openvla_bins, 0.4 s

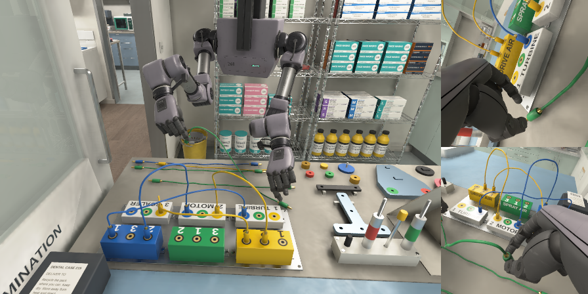R -112 -35 813, 42 78 47, -1 52 -86, 1, tips 13 35 124, 21 57 125, 5 45 63, -12 43 56, -28 40 51. L 190 142 765, 32 94 9, 49 -25 84, 11, tips 15 -28 124, 22 -65 125, 5 -43 74, -11 -40 66, -27 -38 59. Base. Camera 537, 1 -88 -48

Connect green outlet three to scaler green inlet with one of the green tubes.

128 128 128 128 128 128 0 128 128 128 128 128 128 128 128 128 128 128 128 128 128 128 128 141 135 101 143 102 29 128 128 128 128 128 128 128 128 128 128 128 128 128 128 128 128 128 128
